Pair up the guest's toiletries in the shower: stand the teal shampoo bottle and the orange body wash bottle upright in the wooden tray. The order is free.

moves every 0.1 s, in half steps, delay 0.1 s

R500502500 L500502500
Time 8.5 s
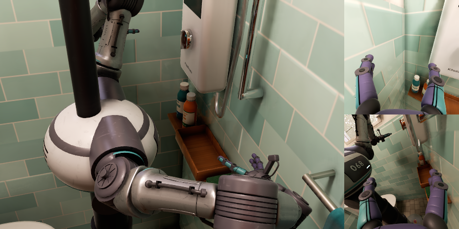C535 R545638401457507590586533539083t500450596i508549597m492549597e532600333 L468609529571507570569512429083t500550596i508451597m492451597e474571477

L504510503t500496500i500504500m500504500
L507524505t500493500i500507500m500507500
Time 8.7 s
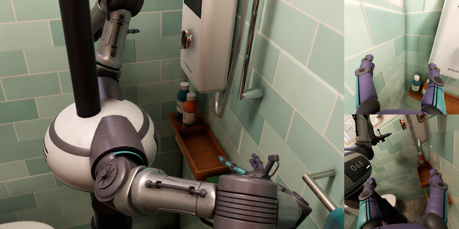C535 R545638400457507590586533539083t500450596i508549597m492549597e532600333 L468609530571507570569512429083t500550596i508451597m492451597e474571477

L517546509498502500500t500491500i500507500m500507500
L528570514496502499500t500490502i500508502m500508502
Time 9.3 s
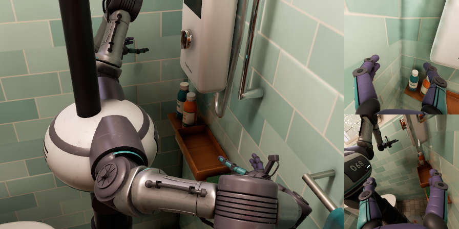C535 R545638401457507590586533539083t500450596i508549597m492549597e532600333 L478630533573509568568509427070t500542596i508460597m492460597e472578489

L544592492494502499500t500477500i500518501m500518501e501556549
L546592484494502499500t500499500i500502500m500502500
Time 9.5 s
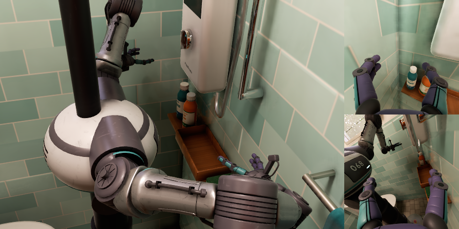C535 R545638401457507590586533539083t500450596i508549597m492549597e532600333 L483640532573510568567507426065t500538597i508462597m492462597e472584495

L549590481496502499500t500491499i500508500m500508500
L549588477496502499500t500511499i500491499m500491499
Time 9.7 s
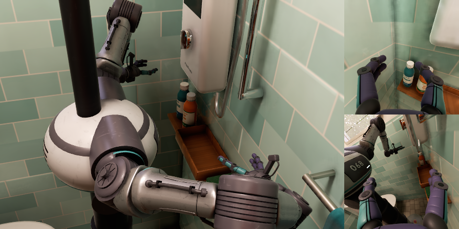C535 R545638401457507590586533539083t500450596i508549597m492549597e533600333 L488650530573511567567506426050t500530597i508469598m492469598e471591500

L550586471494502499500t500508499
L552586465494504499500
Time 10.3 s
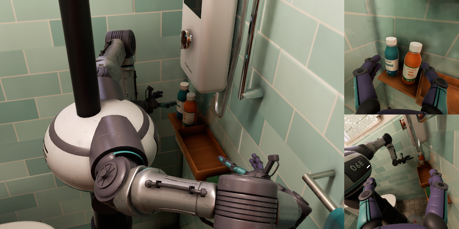C535 R545638401457507590586533539083t500450596i508549597m492549597e533600333 L504677520575513565566502425066t500539596i508461597m492461597e465618510

L527540475498502500500
L515522485
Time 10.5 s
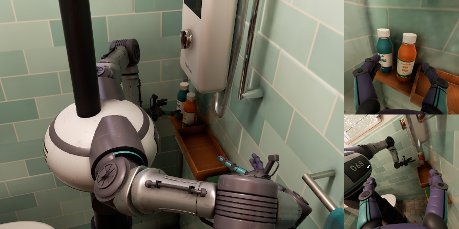C535 R545638401457507590586533539083t500450596i508549597m492549597e532600333 L507682516575513565565501424067t500539596i508461597m492461597e468625510

hold
L500504498498500500500
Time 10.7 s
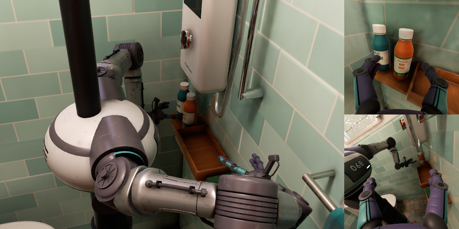C535 R545638401457507590586533539083t500450596i508549597m492549597e532600333 L509684515575513564565501424067t500539596i508461597m492461597e471628509

hold
hold
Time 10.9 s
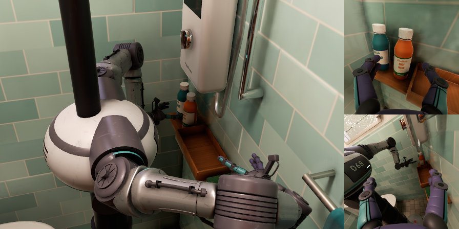C535 R545638401457507590586533539083t500450596i508549597m492549597e532600333 L509684515575514564565500424067t500539596i508461597m492461597e471628509

hold
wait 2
L500504500
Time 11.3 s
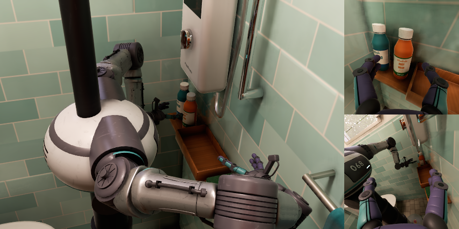C535 R545638401457507590586533539083t500450596i508549597m492549597e532600333 L509684515575514564565500424067t500539596i508461597m492461597e471628509

hold
hold
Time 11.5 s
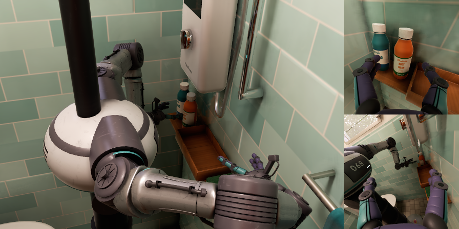C535 R545638401457507590586533539083t500450596i508549597m492549597e532600333 L509684515575514564565500424067t500539596i508461597m492461597e471628509

L502504500
L511508508
L521512516
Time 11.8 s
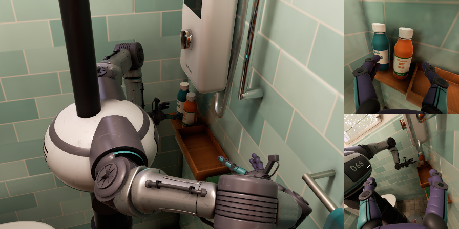C535 R545638401457507590586533539083t500450596i508549597m492549597e532600333 L509684515575514564565500424067t500539596i508461597m492461597e471628509

L537520530
L550524538
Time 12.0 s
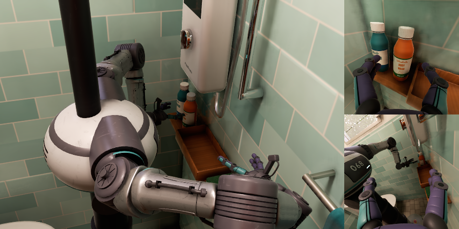C535 R545638401457507590586533539083t500450596i508549597m492549597e532600333 L511685517575514564565500424067t500539596i508461597m492461597e472628509

L548520536
L537516530t500498500i500501500m500501500
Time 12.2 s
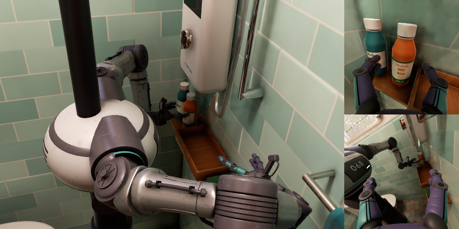C535 R545638401457507590586533539083t500450596i508549597m492549597e532600333 L516688521575514564565500424067t500539596i508461597m492461597e475629508

L528512524t500495500i500504500m500504500
L521508518
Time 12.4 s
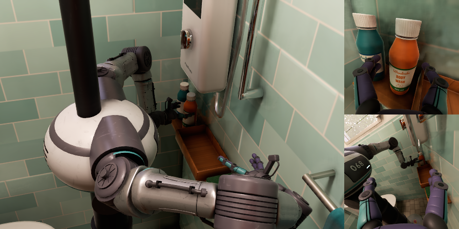C535 R545638401457507590586533539083t500450596i508549597m492549597e532600333 L521689525575514564565500424066t500539596i508461597m492461597e478630507

L512504511i500505500m500505500
Li500505500m500505500
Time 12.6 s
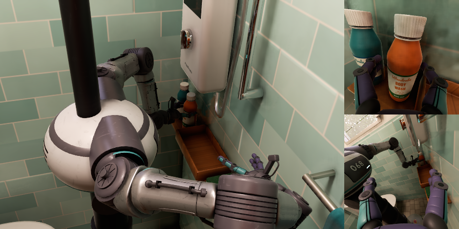C535 R545638401457507590586533539083t500450596i508549597m492549597e532600333 L523690527575514564565500424061t500536596i508464597m492464597e479631507

L500502500t500503500i500505500m500505500
Li500505500m500505500
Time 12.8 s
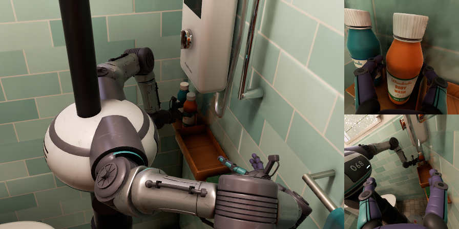C535 R545638401457507590586533539083t500450596i508549597m492549597e532600333 L524690527575514564565500424057t500535596i508467597m492467597e479631507

Li500505500m500505500
Li500505500m500505500
Li500505500m500505500
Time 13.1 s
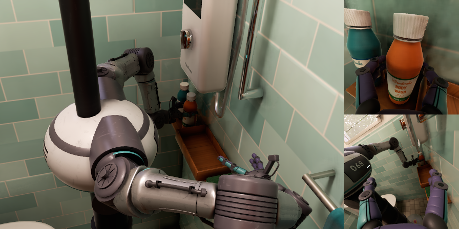C535 R545638401457507590586533539083t500450596i508549597m492549597e532600333 L524690527575514564565500424055t500538596i508471597m492471597e479631507

Li500505500m500505500
Li500505500m500505500
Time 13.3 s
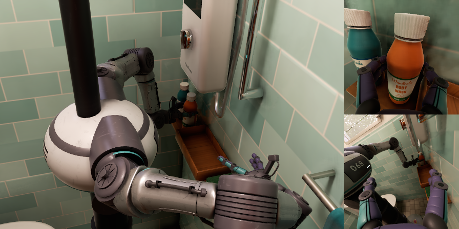C535 R545638401457507590586533539083t500450596i508549597m492549597e532600333 L524690527575514564565500424054t500538596i508473597m492473597e479631507

Lt500495500i500501500m500501500
Lt500489500i500504499m500504499
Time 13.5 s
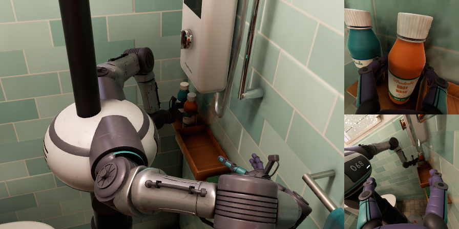C535 R545638401457507590586533539083t500450596i508549597m492549597e532600333 L524690527575514564565500424052t500538596i508475597m492475597e479631507

Lt500483499i500509498m500509498
Lt500480498i500515497m500515497
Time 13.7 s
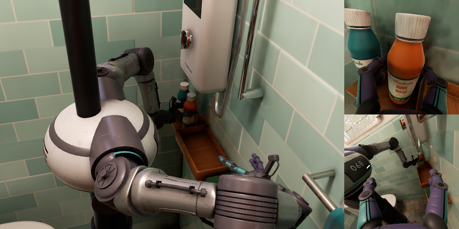C535 R545638401457507590586533539083t500450596i508549597m492549597e532600333 L524690527575514564565500424050t500535596i508474597m492474597e479631507

Li500516497
Lt500481497i500517496m500517496
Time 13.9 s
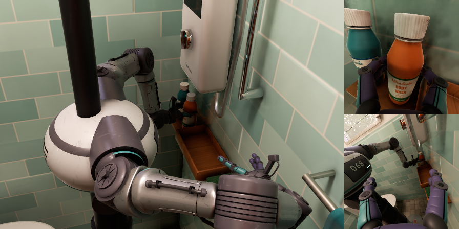C535 R545638401457507590586533539083t500450596i508549597m492549597e532600333 L524690527575514564565500424048t500534596i508475597m492475597e479631507

hold
hold
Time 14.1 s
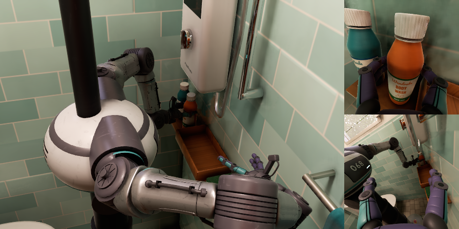C535 R545638401457507590586533539083t500450596i508549597m492549597e532600333 L524690527575514564565500424047t500533596i508475597m492475597e479631507

L500490500
L500474500
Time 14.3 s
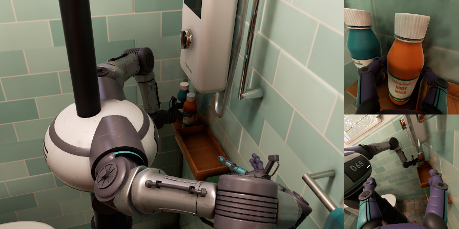C535 R545638401457507590586533539083t500450596i508549597m492549597e532600333 L524690527575514564565500424047t500534596i508475597m492475597e479631507

L500450498
L499434496
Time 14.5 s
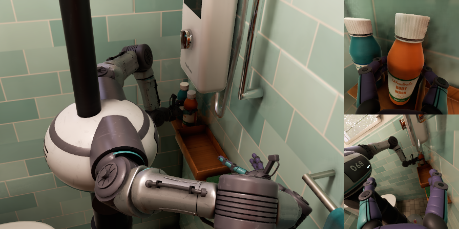C535 R545638401457507590586533539083t500450596i508549597m492549597e532600333 L524686527575514564565500424047t500534596i508476597m492475597e478629507

L500444492
L502464490
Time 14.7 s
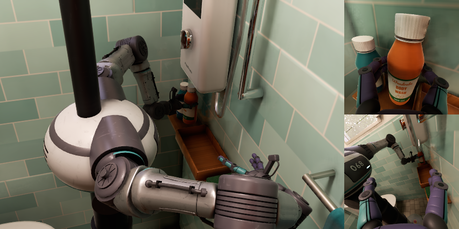C535 R545638401457507590586533539083t500450596i508549597m492549597e532600333 L524679527575514564565500424047t500534596i508476597m492475596e474623509

L501484494
hold
